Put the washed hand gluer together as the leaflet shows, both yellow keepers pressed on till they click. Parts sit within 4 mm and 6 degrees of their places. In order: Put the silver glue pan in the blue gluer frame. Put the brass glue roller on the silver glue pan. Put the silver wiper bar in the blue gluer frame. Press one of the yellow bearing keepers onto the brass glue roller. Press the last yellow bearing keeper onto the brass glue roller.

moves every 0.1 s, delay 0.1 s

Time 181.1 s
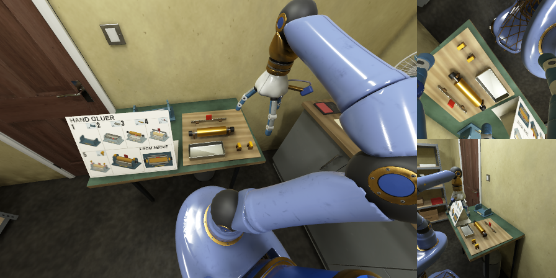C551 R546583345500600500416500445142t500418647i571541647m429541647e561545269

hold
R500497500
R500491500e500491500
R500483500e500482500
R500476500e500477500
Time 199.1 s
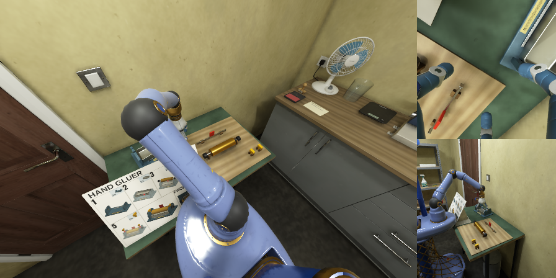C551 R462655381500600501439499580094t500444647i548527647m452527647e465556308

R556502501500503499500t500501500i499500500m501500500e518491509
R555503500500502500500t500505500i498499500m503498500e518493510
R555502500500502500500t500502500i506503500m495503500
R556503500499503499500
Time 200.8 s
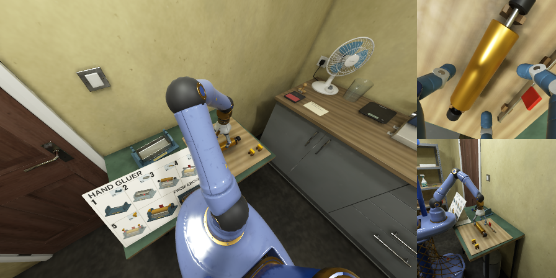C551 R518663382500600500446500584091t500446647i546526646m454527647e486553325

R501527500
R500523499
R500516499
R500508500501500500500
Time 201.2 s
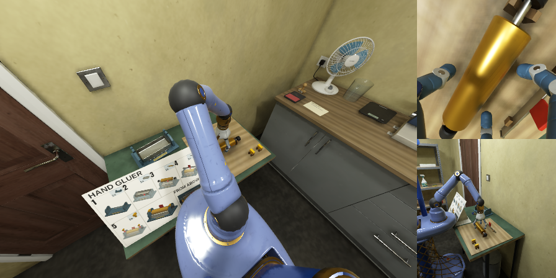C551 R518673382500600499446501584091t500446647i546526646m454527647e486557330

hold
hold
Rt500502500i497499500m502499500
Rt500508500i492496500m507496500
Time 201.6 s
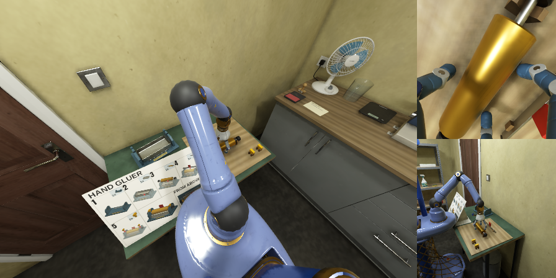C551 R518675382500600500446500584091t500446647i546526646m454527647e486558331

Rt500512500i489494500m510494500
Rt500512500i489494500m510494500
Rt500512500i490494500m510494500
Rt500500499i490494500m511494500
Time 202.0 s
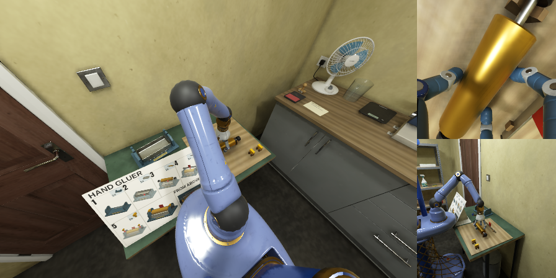C551 R518675382500600500446500584068t500457647i536521647m463521647e486558331

Ri501500500m511494500
Rt500507499i497497499m503497499
Rt500517497i490492496m508493496
Rt500523495i479487492m518488491
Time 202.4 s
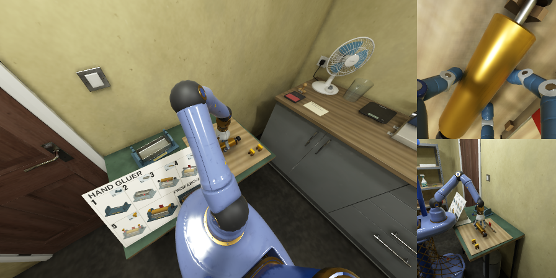C551 R518675382500600500446500584061t500457647i532519646m471519647e486558331

R500498500t500523494i478486491m520485490
R500492500t500524493i483486493
R499484500i488487494m511487494
R495471500m507488496
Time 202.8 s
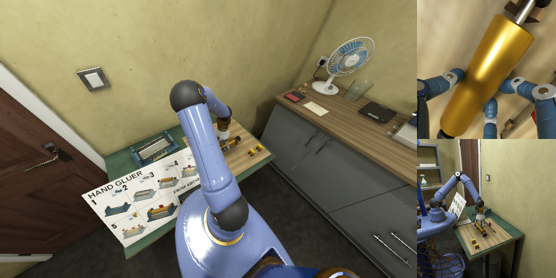C551 R518674382500600500446500584043t500458647i516517642m484517642e487558330

R487462500e493485477
R473460500500499500500e487487473
R459467500e484490474
R450477500499498500500
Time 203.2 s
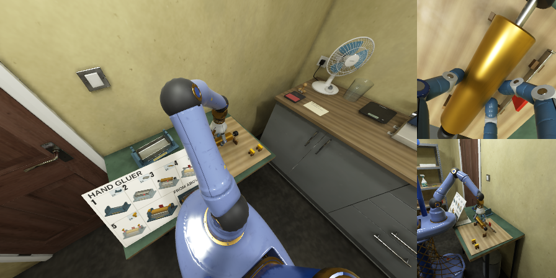C551 R510659382500600501445500584042t500459647i515517642m485517643e484552322

R445486500500497500500
R444492500500497500500
R443494499500497500500
R443496499
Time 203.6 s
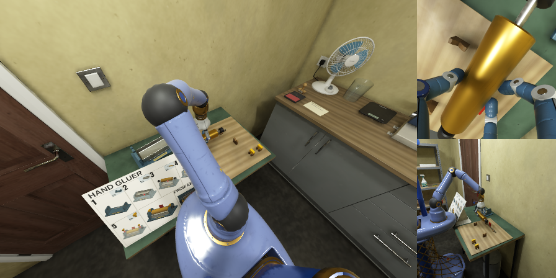C551 R487654382501600501442500582042t500459647i515518642m485517643e477550313

R443496499500497500500e478511491
R444495500500497500500e478512492
R444495499500497501500e480512494
R444495499500497501500
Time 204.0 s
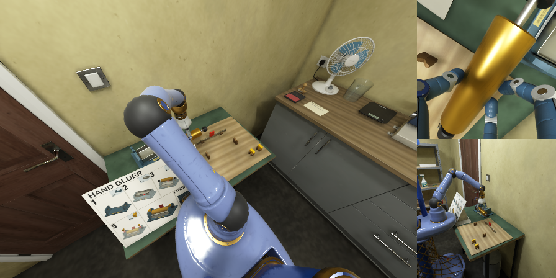C551 R463653381501600500439501580042t500459647i515518642m485517643e468554309

R444495500500497501500
R444496500500497501500
R444496499500497500500
R443496499500497500500
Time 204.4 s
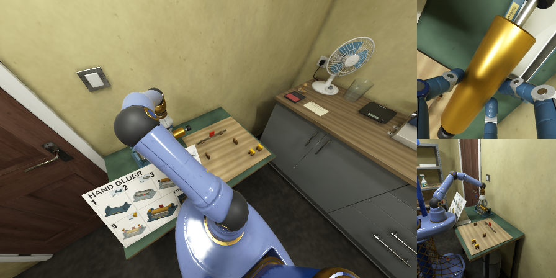C551 R439652380501600500436500577042t500459647i515518642m485517643e460560307

R445497499500498501500
R451502499500498501500e483525506
R460507500
R476511500500499501500
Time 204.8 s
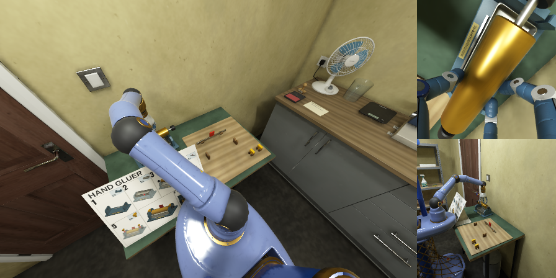C551 R417652380502600500434501575042t500459647i515518642m485517643e453570309

R491511500
R499506501
hold
hold
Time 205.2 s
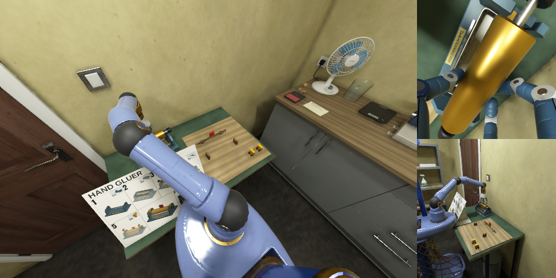C551 R412656380501600500433500575042t500459647i515518642m485518643e450575311

hold
hold
R501498499501500499500
R501498499502500498500
R501500498502499497500
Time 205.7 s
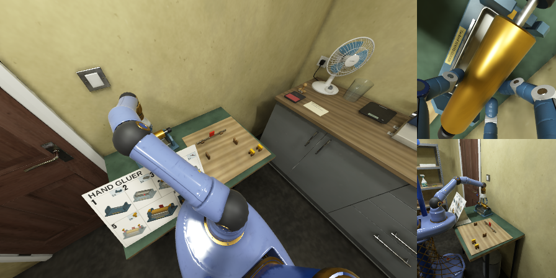C551 R413657380501600501433500575042t500459647i515518642m485518643e450575310

R501504498
R501511499
R501516499
R500519500
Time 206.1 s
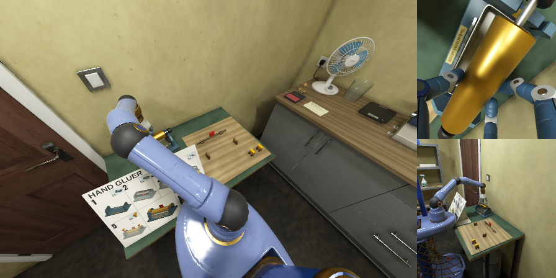C551 R413659380503600503433500574042t500459647i515518642m485518643e449576309

R500518499
R501514500
R501509499
hold
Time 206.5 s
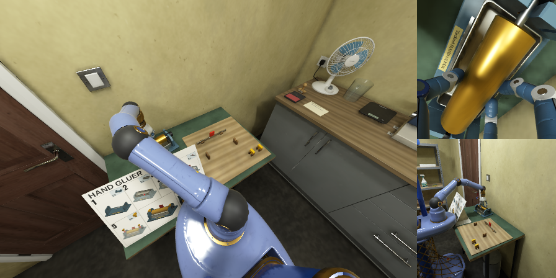C551 R413668380503600502433500574042t500459647i515518642m485518643e447580310

hold
Ri495487496m507487495
hold
R500501500t500517496i496490497m505490496
Rt500506499i499497499m502497499
Rt500499500i501500500m499500500
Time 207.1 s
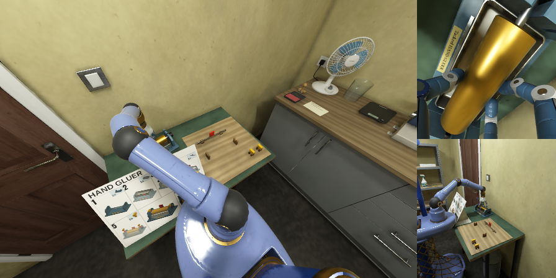C551 R413669380503600503433500574042t500459647i515518642m485518643e447580311

Rt500499500i501501500m499501500
Rt500498500i502501500m498501500
Rt500498500i503501500m497501500
Rt500495500i509503502m491503502
Rt500490500i523509503m477507503
Rt500489499i525507503m476507503
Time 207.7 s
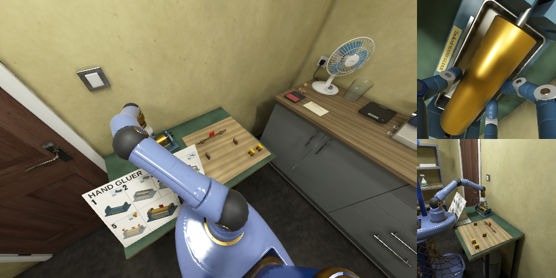C551 R413669380503600502433500574050t500455647i518520643m481520643e447580311

Rt500494500i519504502m481504502
Rt500499500i510500501
Rt500503500
R501498500t500503500m498500500
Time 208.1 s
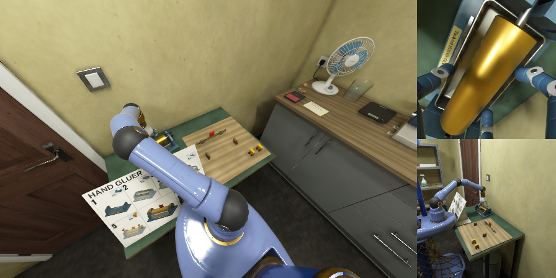C551 R413669380503600503433500574086t500446647i542526646m458525646e447580311

R500492500i501500500
R500485500i501500500
R502477501t500501500
R507471502t500503500i498498500m502498500e505488495
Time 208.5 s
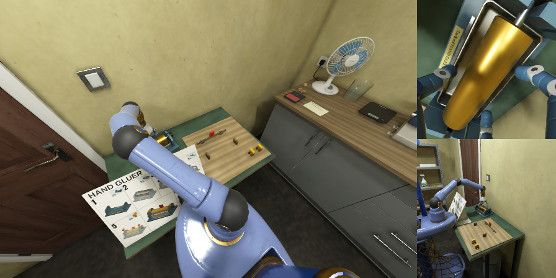C551 R413666380503600503433500574086t500448647i543525646m456525646e448579310

R521474506500501500500t500508500i493495500m507496500
R536481509500502500500t500512500i490494500m510494500
R549489513500503500500t500512500i489494500m511494500
R554495514t500512500i490494500m510494500
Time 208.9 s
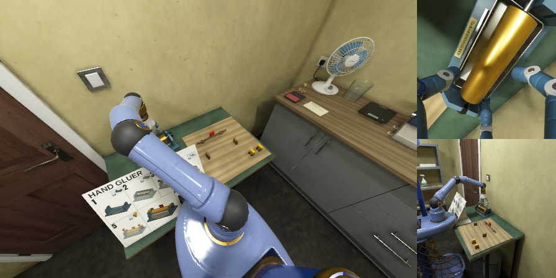C551 R422656382503600503434500575073t500455647i538522646m461522647e452572309

R555498515499503500500t500512500i490494500m510494500
R555498515499503500500t500512500i490494500m510494500e516489511
R556498515499503500500t500503499i497498499m503498499e516491512
R555498515500504500500t500508497i489494496m511494496e517492514
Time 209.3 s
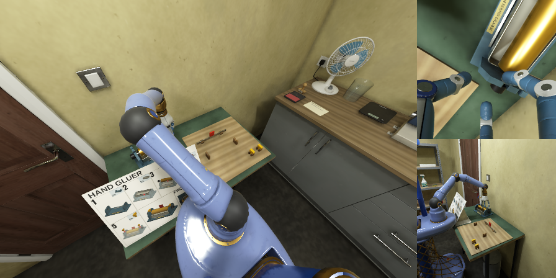C551 R444654388502600502437500577045t500470647i527515647m473515647e459565313

R556499515500504500500t500503500i497499500m503498500e519493516
R556498515499504500500t500505499i495497499m506497499e519495517
R555498515499503500500t500509497i489494496m511494496e519497518
R556499515499503500500t500499501i501500501m500500501e520499519
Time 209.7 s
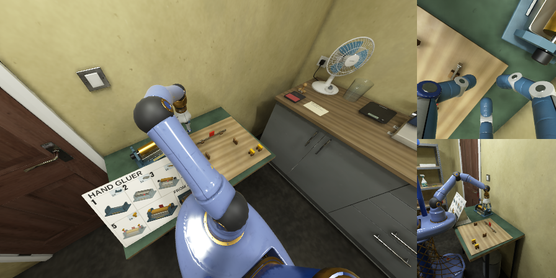C551 R467654395501600501441500581032t500476646i521512645m479512645e467561319

R555500515500503501500t500504499i495497498m505497498e521501520
R554503515500503501500t500495503i506504504m493504504
R550509513500502500500i504503502m495503502
R542515511500502499500
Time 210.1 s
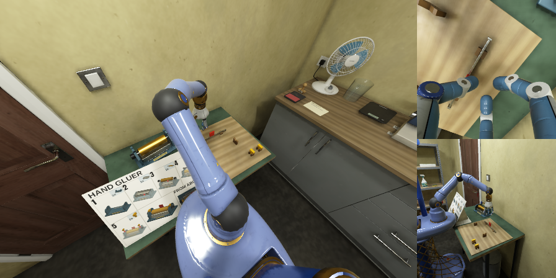C551 R491654402500600500444500583023t500479645i516509644m484509644e476562328

R527517507
R513515503
R504509500500500500500
R500503500
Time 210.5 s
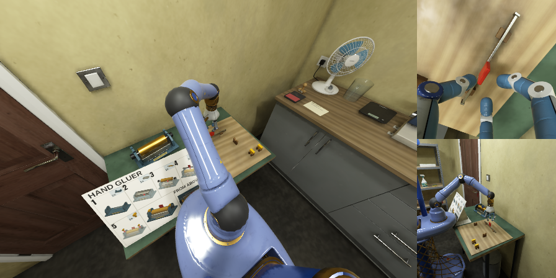C551 R503661405500600500446500584032t500476647i521512646m479512646e481565335

hold
hold
R500500500
hold
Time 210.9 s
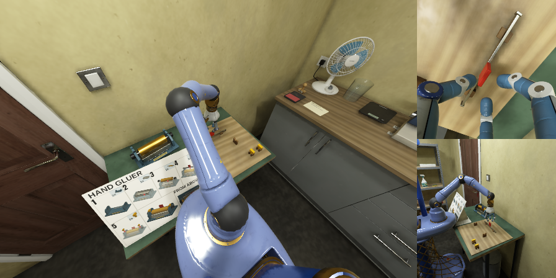C551 R503662405500600500446500584033t500476647i521512646m479512646e481565335

R501503500
R501507501
R502513501
R501519500
